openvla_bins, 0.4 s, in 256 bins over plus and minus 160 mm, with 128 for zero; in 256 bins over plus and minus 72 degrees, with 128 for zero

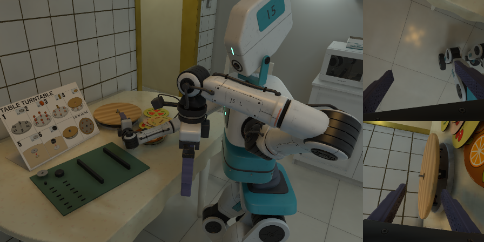R -320 3 1552, -34 -35 87, 0 93 37, 74. L 16 139 763, -5 88 47, 7 -46 88, 128. Base. Camera 820, 5 -88 -47

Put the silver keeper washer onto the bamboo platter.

130 131 122 128 128 128 148 128 128 128 128 128 128 255 128 128 128
